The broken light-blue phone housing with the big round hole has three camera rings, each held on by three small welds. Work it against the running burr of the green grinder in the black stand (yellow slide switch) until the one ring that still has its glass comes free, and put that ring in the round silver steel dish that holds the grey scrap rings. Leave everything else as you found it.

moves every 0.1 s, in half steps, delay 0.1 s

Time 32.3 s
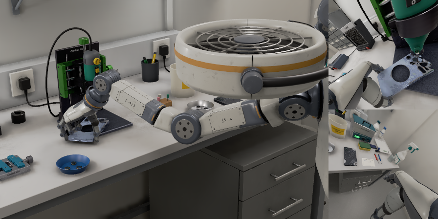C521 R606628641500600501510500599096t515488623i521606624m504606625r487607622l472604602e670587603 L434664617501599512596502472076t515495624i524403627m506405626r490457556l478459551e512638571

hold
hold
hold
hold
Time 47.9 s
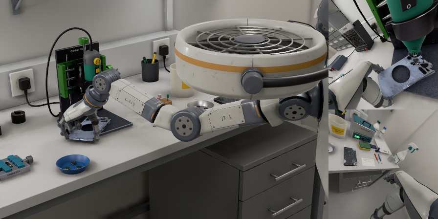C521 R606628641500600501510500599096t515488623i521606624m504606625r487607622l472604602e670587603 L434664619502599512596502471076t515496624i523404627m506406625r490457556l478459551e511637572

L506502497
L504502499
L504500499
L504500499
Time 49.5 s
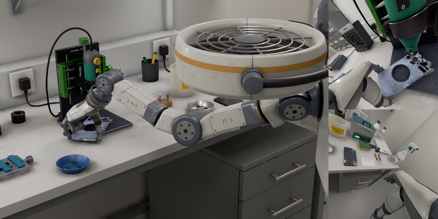C521 R606628641500600501510500599096t515488623i521606624m504606625r487607622l472604602e670587603 L436664619501599512596502471076t517496624i524403627m506406625r490457556l478459551e512639572

hold
hold
Lt495481499
hold
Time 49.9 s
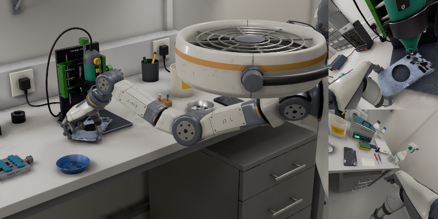C521 R606628641500600500510500599096t515488623i521606624m504606625r487607622l472604602e670587603 L436664619501599512596502471076t517495624i524403627m506406625r490457556l478459551e512640572

hold
hold
L503500497
hold
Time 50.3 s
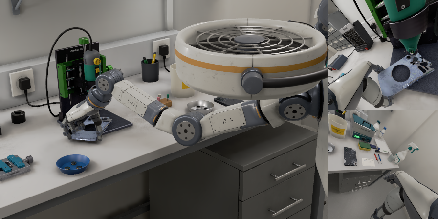C521 R606628641500600500510500599096t515488623i521606624m504606625r487607622l472604602e670587603 L436664619501599512596502471076t517495624i524403627m506406625r490457556l478459551e512640572

L501502499
hold
hold
hold
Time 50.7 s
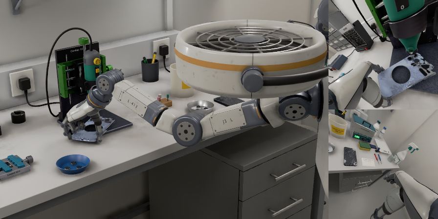C521 R606628641500600501510500599096t515488623i521606624m504606625r487607622l472604602e670587603 L436664619501599512596502471076t513496624i524403627m507405625r490457556l478459551e512640571

hold
Lt501480499
hold
hold
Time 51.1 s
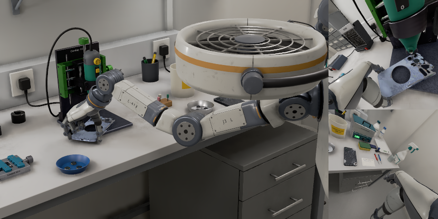C521 R606628641500600501510500599096t515488623i521606624m504606625r487607622l472604602e670587603 L436664619502599512596502471076t513496624i524403627m507405625r490457556l478459551e512640571

hold
Lt502480500
hold
hold
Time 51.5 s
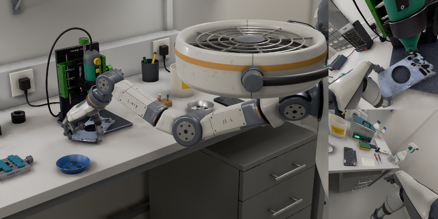C521 R606628641500600501510500599096t515488623i521606624m504606625r487607622l472604602e670587603 L436664619502599512596502471076t513496624i524403627m507406626r490457556l478459551e512640571

hold
Lt502480499i499504501
hold
hold
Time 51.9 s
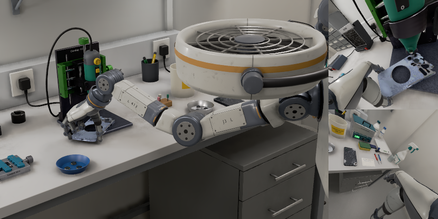C521 R606628641500600501510500599096t515488623i521606624m504606625r487607622l472604602e670587603 L436664619502599512596502470076t514496625i524403627m507406626r490457556l478459551e512640571

hold
hold
Lt503480499i499505501
hold
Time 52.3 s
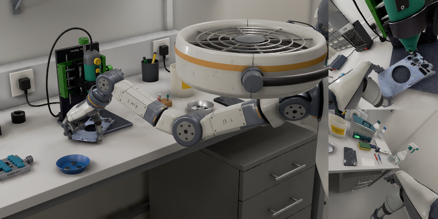C521 R606628641500600501510500599096t515488623i521606624m504606625r487607622l472604602e670587603 L436664619502599512596502470076t514496625i524403627m507406626r490457556l478459551e512640571

hold
hold
hold
hold
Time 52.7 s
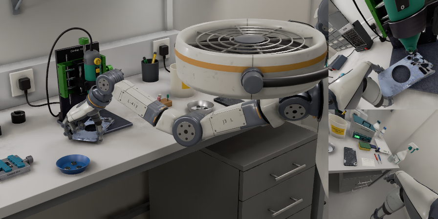C521 R606628641500600501510500599096t515488623i521606624m504606625r487607622l472604602e670587603 L436664619502599512595502470076t516496625i523403627m507406626r490457556l478459551e512640571

hold
L500502503
L503500506
L503498506496500501500
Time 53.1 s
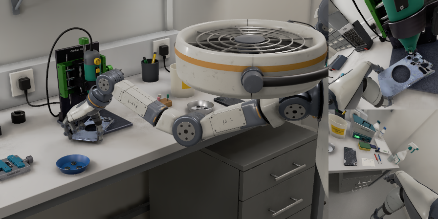C521 R606628641500600501510500599096t515488623i521606624m504606625r487607622l472604602e670587603 L436664619502599512595502470076t516496625i523403627m506406626r490457556l478459551e512640572

L501498504493500501500
Lt499480499
L500498500497500500500
hold
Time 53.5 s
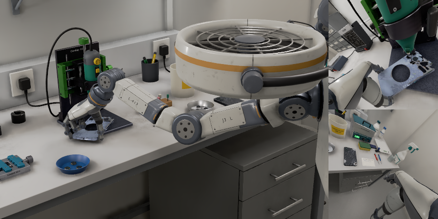C521 R606628641500600501510500599096t515488623i521606624m504606625r487607622l472604602e670587603 L437664620501600509596502470076t517496625i523403627m506406626r490457556l478459551e512639572

hold
hold
hold
hold
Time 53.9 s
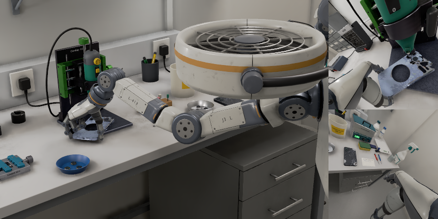C521 R606628641500600501510500599096t515488623i521606624m504606625r487607622l472604602e670587603 L437664620501600508596502470076t517496625i523403627m506406626r490457556l478459551e512639572

Lt498480499i500505501
hold
hold
hold
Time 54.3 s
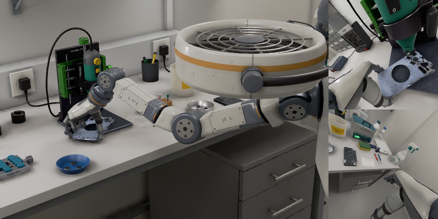C521 R606628641500600501510500599096t515488623i521606624m504606625r487607622l472604602e670587603 L437664620501600508596502470076t515496625i523403627m506406626r490457556l478459551e512639572

hold
hold
hold
hold
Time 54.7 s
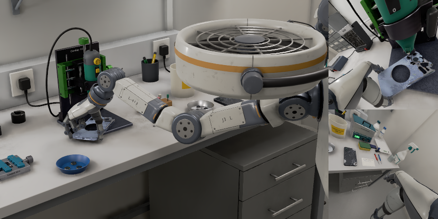C521 R606628641500600501510500599096t515488623i521606624m504606625r487607622l472604602e670587603 L437664620501600508596502470076t515496625i523403627m506406626r490457556l478459551e512639572

hold
hold
hold
hold
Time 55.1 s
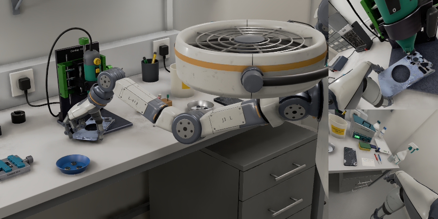C521 R606628641500600501510500599096t515488623i521606624m504606625r487607622l472604602e670587603 L437664620501600508596502470076t515496625i523403627m506406626r490457556l478459551e512639572

hold
hold
hold
hold
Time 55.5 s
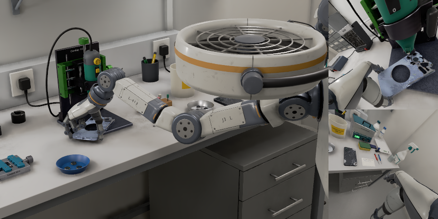C521 R606628641500600501510500599096t515488623i521606624m504606625r487607622l472604602e670587603 L437664620501600508596502470076t515496625i523403627m506406626r490457556l478459551e512639572

hold
hold
hold
hold
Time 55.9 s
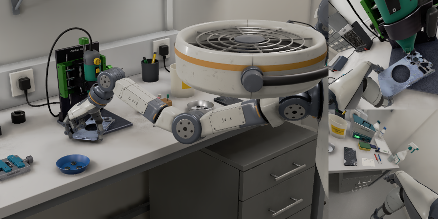C521 R606628641500600501510500599096t515488623i521606624m504606625r487607622l472604602e670587603 L437664620501600508596502470076t515496625i523403627m506406626r490457556l478459551e512639572

hold
hold
hold
hold
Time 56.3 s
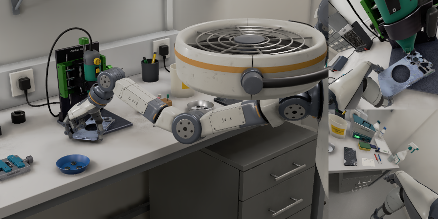C521 R606628641500600501510500599096t515488623i521606624m504606625r487607622l472604602e670587603 L437664620501600508596502470076t515496625i523403627m506406626r490457556l478459551e512639572

hold
hold
hold
hold
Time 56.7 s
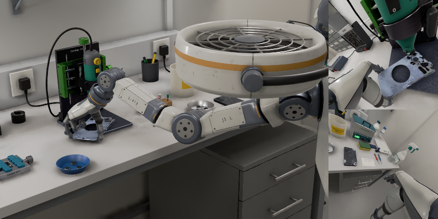C521 R606628641500600501510500599096t515488623i521606624m504606625r487607622l472604602e670587603 L437664620501600508596502470076t515496625i523403627m506406626r490457556l478459551e512639572

hold
hold
hold
hold
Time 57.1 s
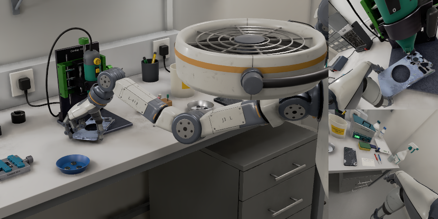C521 R606628641500600501510500599096t515488623i521606624m504606625r487607622l472604602e670587603 L437664620501600508596502470076t515496625i523403627m506406626r490457556l478459551e512639572

hold
hold
hold
hold
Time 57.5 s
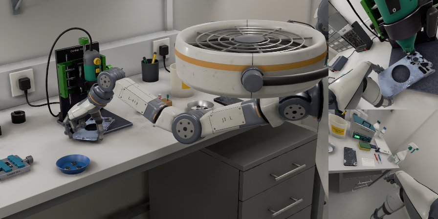C521 R606628641500600501510500599096t515488623i521606624m504606625r487607622l472604602e670587603 L437664620501600508596502470076t515496625i523403627m506406626r490457556l478459551e512639572

hold
hold
hold
hold
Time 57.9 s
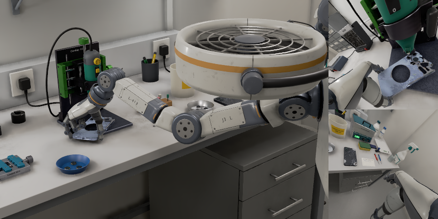C521 R606628641500600501510500599096t515488623i521606624m504606625r487607622l472604602e670587603 L437664620501600508596502470076t515496625i523403627m506406626r490457556l478459551e512639572

hold
hold
hold
hold
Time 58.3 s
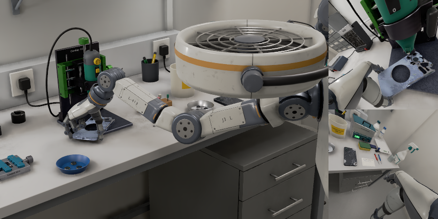C521 R606628641500600501510500599096t515488623i521606624m504606625r487607622l472604602e670587603 L437664620501600508596502470076t515496625i523403627m506406626r490457556l478459551e512639572

hold
hold
hold
hold
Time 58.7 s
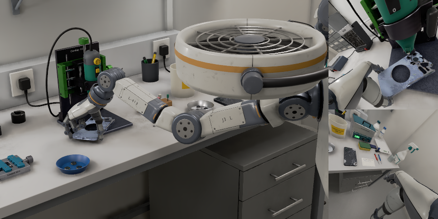C521 R606628641500600501510500599096t515488623i521606624m504606625r487607622l472604602e670587603 L437664620501600508596502470076t515496625i523403627m506406626r490457556l478459551e512639572

hold
hold
hold
hold
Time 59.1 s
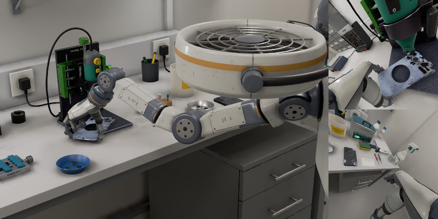C521 R606628641500600501510500599096t515488623i521606624m504606625r487607622l472604602e670587603 L437664620501600508596502470076t515496625i523403627m506406626r490457556l478459551e512639572

hold
hold
hold
hold
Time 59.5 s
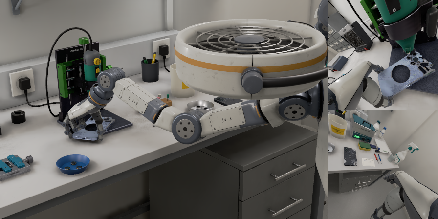C521 R606628641500600501510500599096t515488623i521606624m504606625r487607622l472604602e670587603 L437664620501600508596502470076t515496625i523403627m506406626r490457556l478459551e512639572

hold
L497502497504500499500
L496504496508500497500
L496504496507500499500t501480499
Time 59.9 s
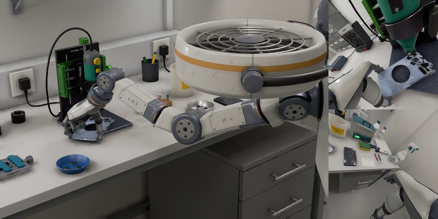C521 R606628641500600501510500599096t515488623i521606624m504606625r487607622l472604602e670587603 L436664619501599510596502470076t515496625i523403627m506406626r490457556l478459551e512639572

L497502497
L496502499
L494502500
L493502501
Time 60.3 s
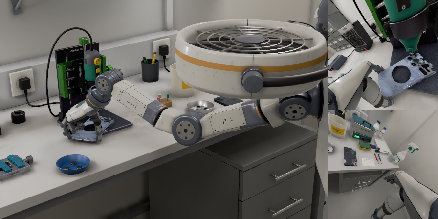C521 R606628641500600501510500599096t515488623i521606624m504606625r487607622l472604602e670587603 L435664619502599512595502470076t515496624i524403627m507406626r490457556l478459551e512639572

L494502500
hold
hold
hold
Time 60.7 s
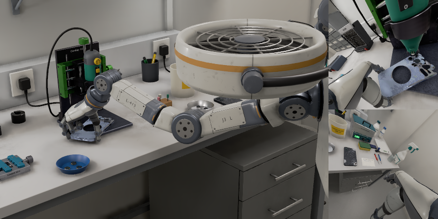C521 R606628641500600501510500599096t515488623i521606624m504606625r487607622l472604602e670587603 L435664619502599512595502470076t514496624i524404627m507406626r490457556l478459551e512638572

Lt503480499i499503500m498515499
hold
hold
hold
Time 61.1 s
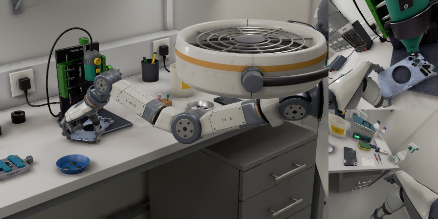C521 R606628641500600501510500599096t515488623i521606624m504606625r487607622l472604602e670587603 L435664619502599512595502470076t514496624i523404627m506406626r490457556l478459551e512638572

hold
Lt504480499
hold
hold
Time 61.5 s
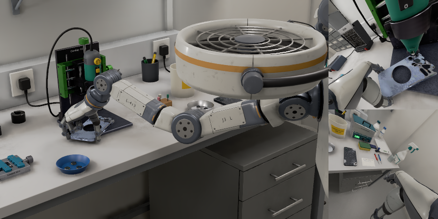C521 R606628641500600501510500599096t515488623i521606624m504606625r487607622l472604602e670587603 L435665619502599512595502470076t516496624i523404627m506406626r490457556l478459551e512638572

L499500501t501481499i499505501
hold
Lt499481499m501514499
hold
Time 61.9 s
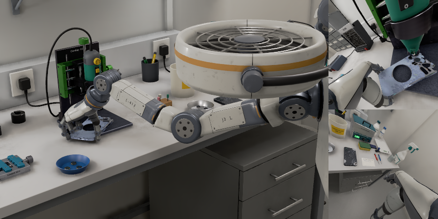C521 R606628641500600501510500599096t515488623i521606624m504606625r487607622l472604602e670587603 L434665619502599512596502470075t518495624i523403626m505407626r490457556l478459551e512638572

hold
Lt498481499
hold
hold
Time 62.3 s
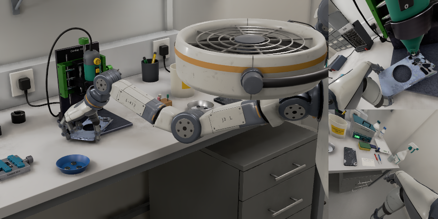C521 R606628641500600501510500599096t515488623i521606624m504606625r487607622l472604602e670587603 L434664619502599512596502471075t517495624i523403626m505407626r490457556l478459551e512638572

hold
hold
Lt498481499m502514499
hold
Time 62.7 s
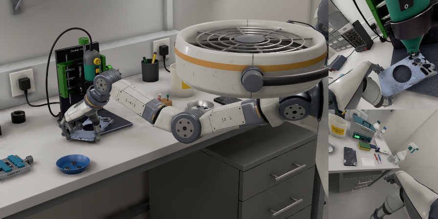C521 R606628641500600501510500599096t515488623i521606624m504606625r487607622l472604602e670587603 L434664619502599512596502471075t516495624i523403626m505407626r490457556l478459551e512638572

hold
hold
hold
hold
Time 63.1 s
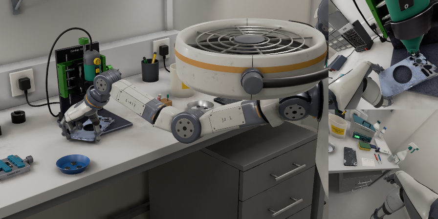C521 R606628641500600501510500599096t515488623i521606624m504606625r487607622l472604602e670587603 L434665619502599512596502471075t515495624i523403627m506407626r490457556l478459551e512638572

hold
hold
hold
hold
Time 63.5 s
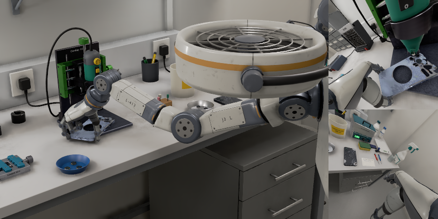C521 R606628641500600501510500599096t515488623i521606624m504606625r487607622l472604602e670587603 L434664619502599512596502471075t515495624i523403627m506407626r490457556l478459551e512638572

hold
L504500499
L507500499
L508502500
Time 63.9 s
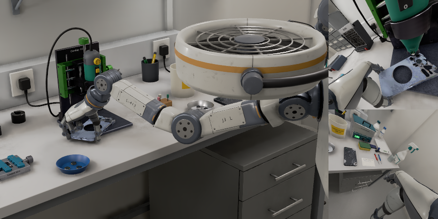C521 R606628641500600501510500599096t515488623i521606624m504606625r487607622l472604602e670587603 L435665619502599512596502471075t515495624i523403627m506407626r490457556l478459551e512638572

L508500500
hold
hold
hold
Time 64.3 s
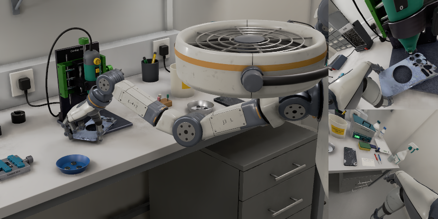C521 R606628641500600501510500599096t515488623i521606624m504606625r487607622l472604602e670587603 L436664619502599512596502471075t515495624i523403627m506407626r490457556l478459551e513640572

hold
hold
hold
hold
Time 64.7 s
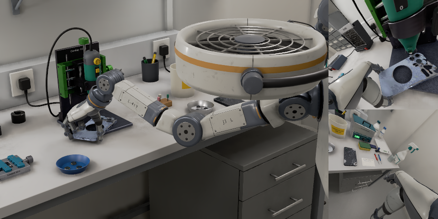C521 R606628641500600501510500599096t515488623i521606624m504606625r487607622l472604602e670587603 L436664619502599512596502471075t515495624i523403627m506407626r490457556l478459551e513640572

hold
hold
hold
hold
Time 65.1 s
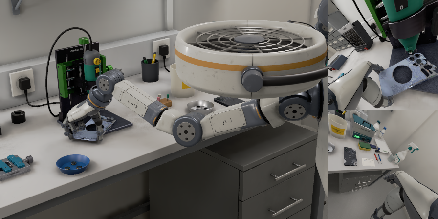C521 R606628641500600501510500599096t515488623i521606624m504606625r487607622l472604602e670587603 L436664619502599512596502471075t515495624i523403627m506407626r490457556l478459551e513640572

hold
hold
hold
hold
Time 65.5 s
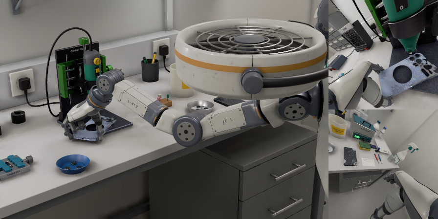C521 R606628641500600501510500599096t515488623i521606624m504606625r487607622l472604602e670587603 L436664619502599512596502471075t515495624i523403627m506407626r490457556l478459551e513640572

hold
hold
hold
hold
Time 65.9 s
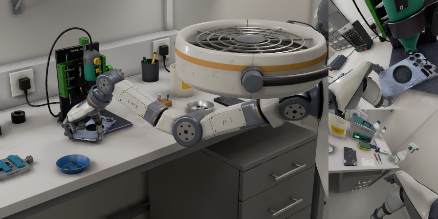C521 R606628641500600501510500599096t515488623i521606624m504606625r487607622l472604602e670587603 L436664619502599512596502471075t515495624i523403627m506407626r490457556l478459551e513640572

hold
hold
hold
hold
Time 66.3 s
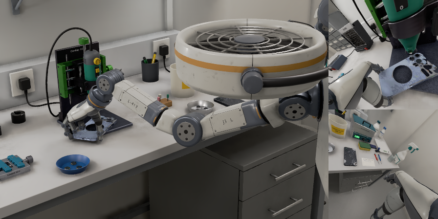C521 R606628641500600501510500599096t515488623i521606624m504606625r487607622l472604602e670587603 L436664619502599512596502471075t515495624i523403627m506407626r490457556l478459551e513640572

hold
hold
hold
hold
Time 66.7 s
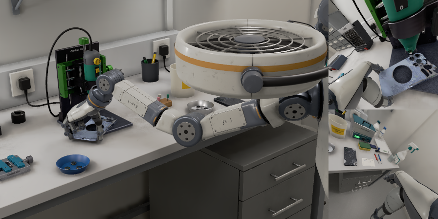C521 R606628641500600501510500599096t515488623i521606624m504606625r487607622l472604602e670587603 L436664619502599512596502471075t515495624i523403627m506407626r490457556l478459551e513640572

hold
hold
hold
hold
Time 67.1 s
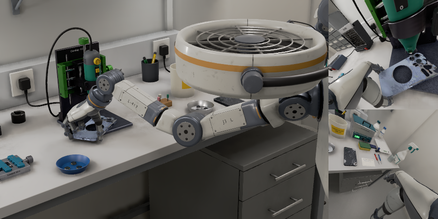C521 R606628641500600501510500599096t515488623i521606624m504606625r487607622l472604602e670587603 L436664619502599512596502471075t515495624i523403627m506407626r490457556l478459551e513640572

hold
hold
hold
hold
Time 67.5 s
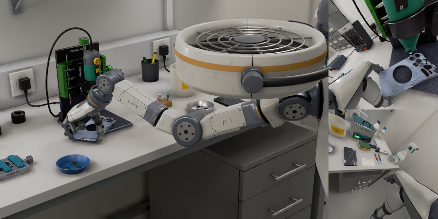C521 R606628641500600501510500599096t515488623i521606624m504606625r487607622l472604602e670587603 L436664619502599512596502471075t515495624i523403627m506407626r490457556l478459551e513640572

hold
hold
hold
hold
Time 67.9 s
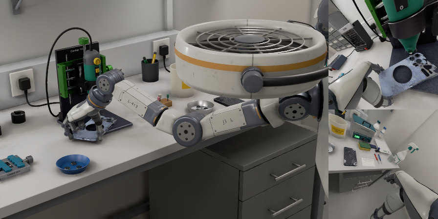C521 R606628641500600501510500599096t515488623i521606624m504606625r487607622l472604602e670587603 L436664619502599512596502471075t515495624i523403627m506407626r490457556l478459551e513640572

hold
hold
hold
hold
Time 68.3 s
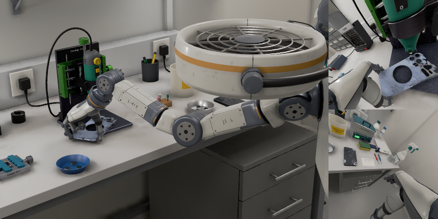C521 R606628641500600501510500599096t515488623i521606624m504606625r487607622l472604602e670587603 L436664619502599512596502471075t515495624i523403627m506407626r490457556l478459551e513640572

hold
hold
hold
hold
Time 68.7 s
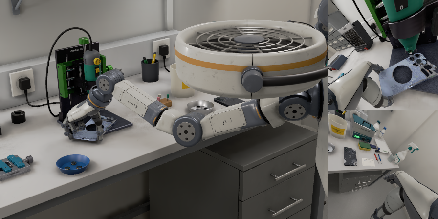C521 R606628641500600501510500599096t515488623i521606624m504606625r487607622l472604602e670587603 L436664619502599512596502471075t515495624i523403627m506407626r490457556l478459551e513640572

hold
hold
hold
hold
